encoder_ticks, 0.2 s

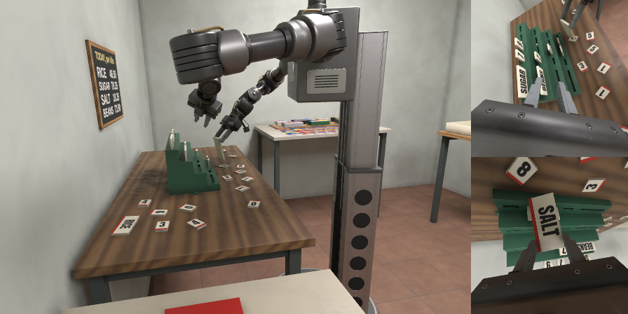R joints 44 66 -82 129 -14 -33 71, 450 -239 155, 57 47 -67, -64 77 -1, 51. L joints 78 39 -85 129 -49 -23 -121, 466 54 281, 30 -65 -70, -86 13 -49, 30. Torso joints 844. Base. Camera 240 1108 419, 10 -96 -25, -100 -9 -4
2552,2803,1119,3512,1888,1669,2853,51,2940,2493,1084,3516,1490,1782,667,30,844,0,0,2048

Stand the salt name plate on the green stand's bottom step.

2532,2788,1107,3514,1965,1717,3047,41,2890,2459,1083,3510,1521,1763,867,30,844,0,0,2048
